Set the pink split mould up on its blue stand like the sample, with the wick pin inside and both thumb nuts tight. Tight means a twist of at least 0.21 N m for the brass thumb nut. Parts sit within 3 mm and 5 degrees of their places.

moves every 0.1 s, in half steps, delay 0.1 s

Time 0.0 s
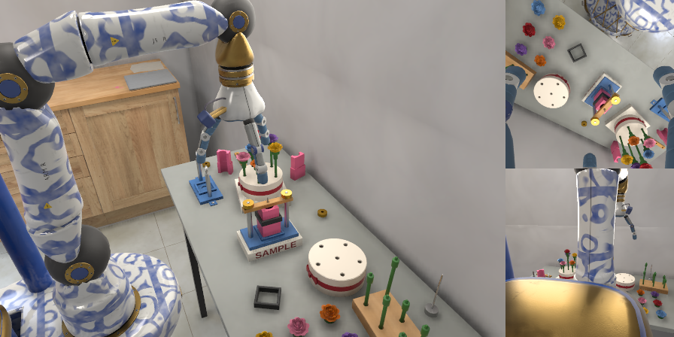C532 R491590405499600500455500589142t500418647i571541647m429541647e416538377

hold
B501496500
B503486500
B506472500
B509460500
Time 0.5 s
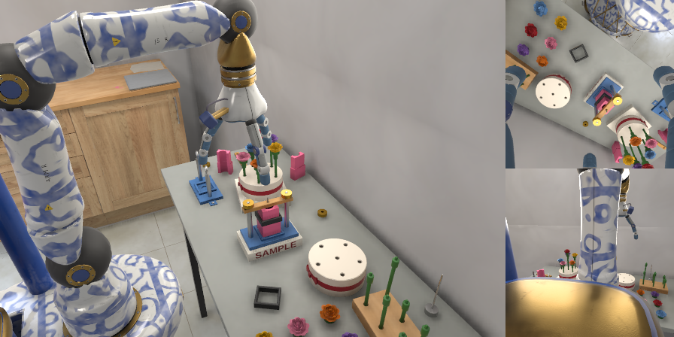C532 R493590402500600500455500589142t500418647i571541647m429541647e417538375

B511450500
B512445500
B512443499
B512446499
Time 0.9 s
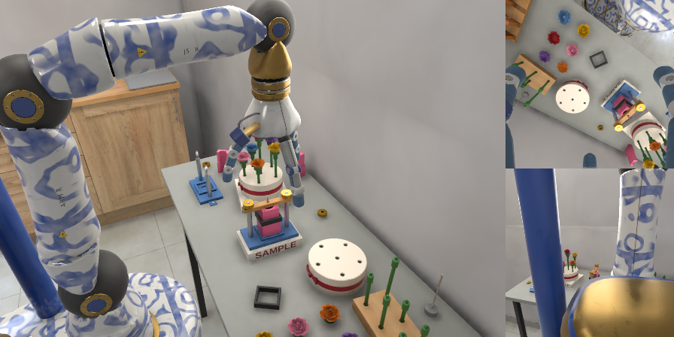C532 R509590382499600500455500589142t500418647i571541647m429541647e434538355

B510452500
B508462500
B505475500
B503489500
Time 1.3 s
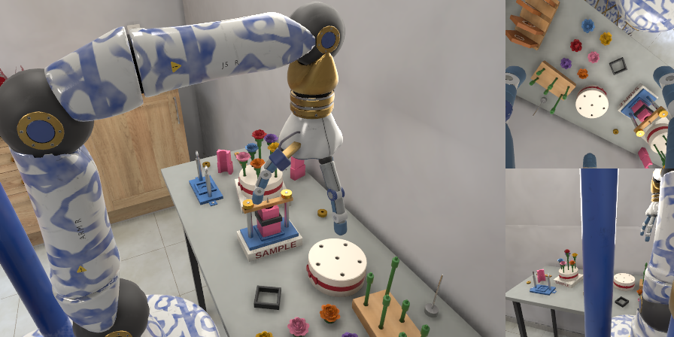C532 R519590369499600500455499589142t500418647i571541647m429541647e443538343

hold
hold
hold
hold
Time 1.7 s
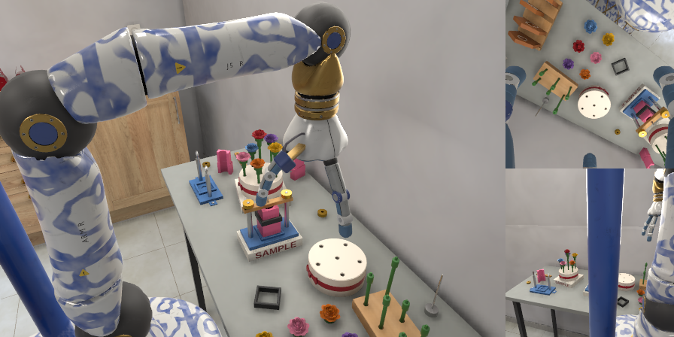C532 R520590369499600500455500589142t500418647i571541647m429541647e444538341

hold
hold
R511506502500496500500t500505500i496498500m504498500
R525514505500494500500t500510500i491495500m509495500
R543526509500488500500t500511500i490494500m510494500
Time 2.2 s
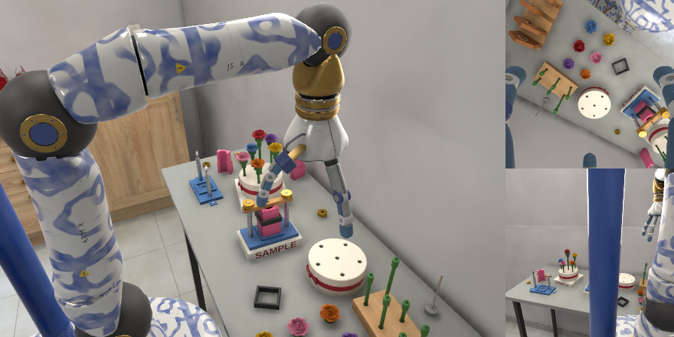C532 R520590369499600500454500589142t500419647i570540647m430540647e445538341

R560536512500484500500t500510500i491495500m509495500
R577546515500478500500t500507500i491495500m509495500
R589554518500474500500t500506500i491495500m509495500
R596558518501474498500t500505500i491495500m509495500
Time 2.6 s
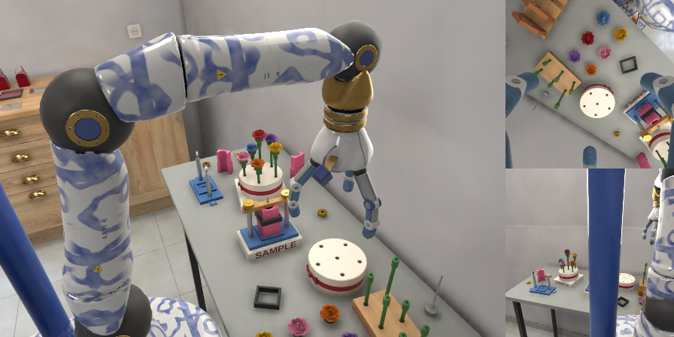C532 R532597372499600500444499583117t500433647i558533647m442533647e456539346

R598560519501474498500t500506500i491495500m509495500
R598560519499472497500t500507500i491495500m509495500
R597562520499472497500t500508500i491494500m509494500
R597562520501472498500t500508500i496498500m504498500
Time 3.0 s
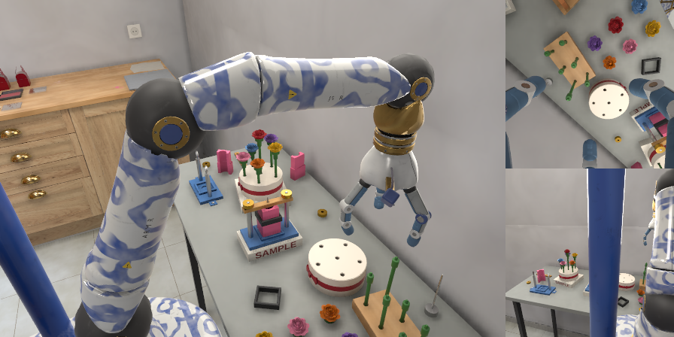C532 R555611376498600500427499569093t500442647i545526647m455526647e481549354

R597562520501474498500t500508500i496498500m504498500
R595564519502474497500t500508500i497498500m503498500
R592568517502474497500t500497500i499499500m501499500
R588572517499476497500t500504499i489493498m511493498
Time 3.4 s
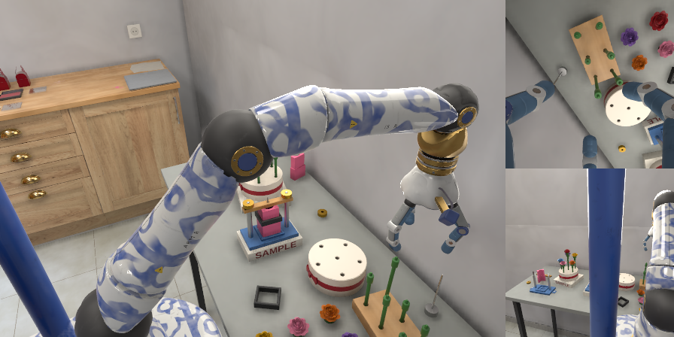C532 R575625380498600500415499553079t500451647i540523647m460523647e500565358

R580576515499478497500t500503500i499499500m501499500
R558576511501484498500
R535570507501490498500t500503500
R517554503
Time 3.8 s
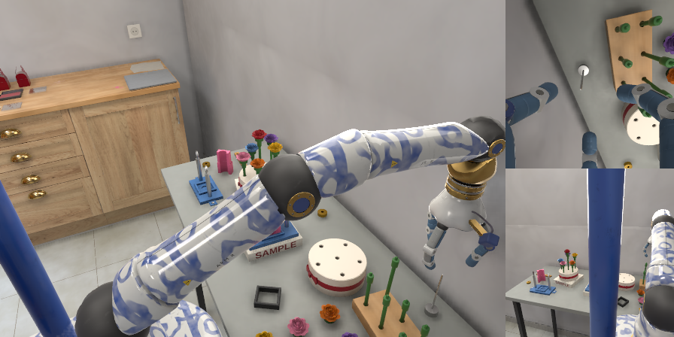C532 R588639383498600500409498542072t500453647i537521647m463521647e511580360

R506538501
R500518500
hold
hold
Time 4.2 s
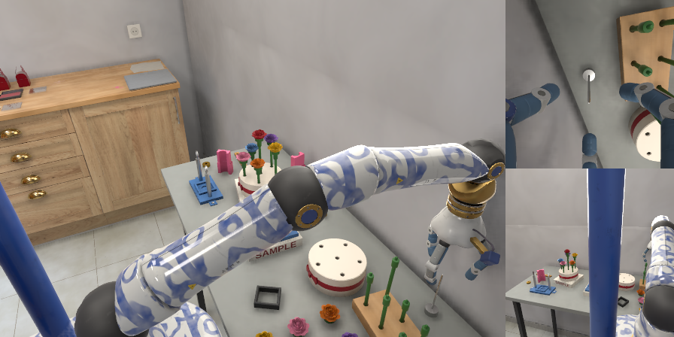C532 R591648383499600500408499540074t500455647i539522647m461522647e513583360

hold
R501510503t500503500i497499500m503499500
R501522503t500508500i492496500m508496500
R501536503t500512500i489494500m511494500
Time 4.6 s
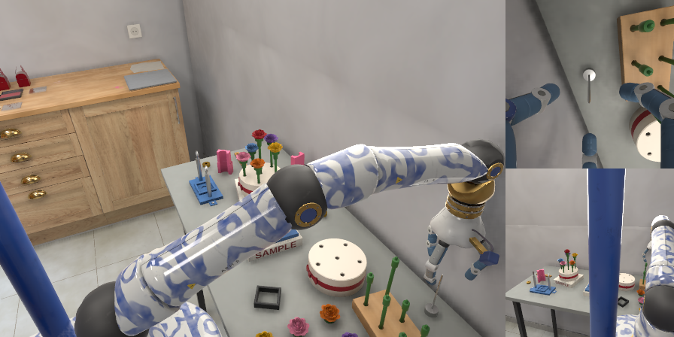C532 R590649384499600500408499540071t500457647i538522647m462522647e513583361

R500546500t500512500i489494500m511494500
R500554500t500512500i489493500m511493500
R500554500t500503499i495497498m505497498
R500550500t500511496i486492494m514492494
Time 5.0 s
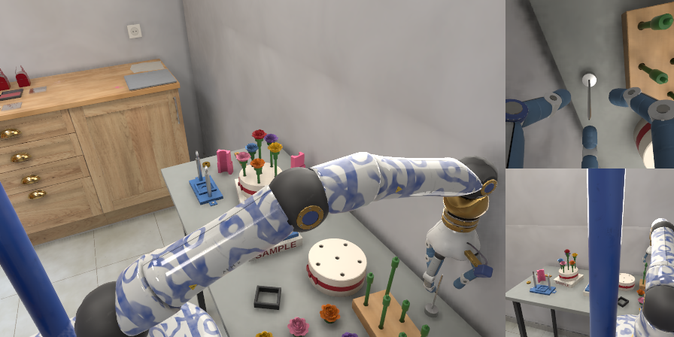C532 R591659384499600500408499540042t500471647i525514647m475514647e514585361

R500546500t500504500i497498500m503498500
R500540500t500506499i493496498m507496498
R500532500t500497502i503502503m497502503
R500518500t500501500i498499500m502499500
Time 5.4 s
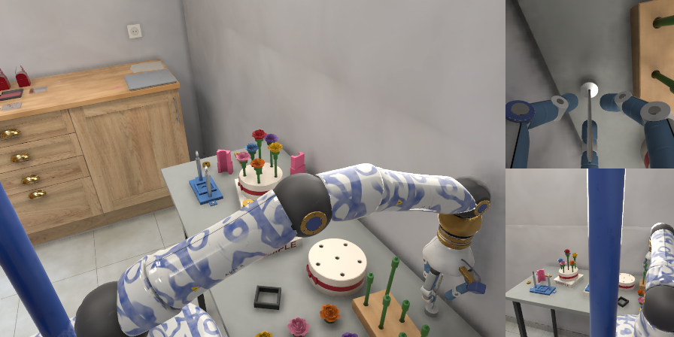C532 R591668384499600500408499540026t500477645i518510645m482510645e515588361

Rt500499501i503502502m497502502
hold
Rt500499501
Rt500509501i494496501m506496501
Rt500508502i494496501m506496501
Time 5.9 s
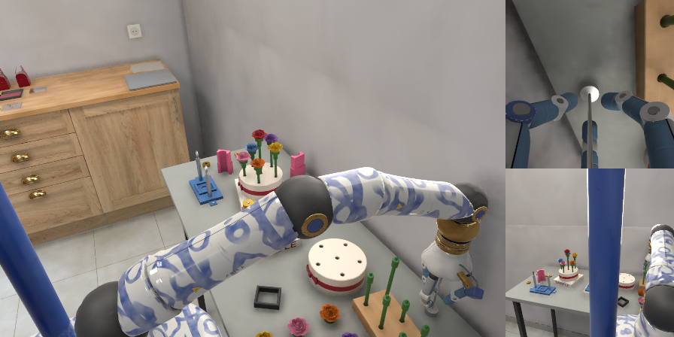C532 R591670384499600500408499540031t500476646i520512647m480512647e515588361

Rt500509501i494496501m506496501
Rt500510499i493496500m507496500
Ri492496499m508496499
hold
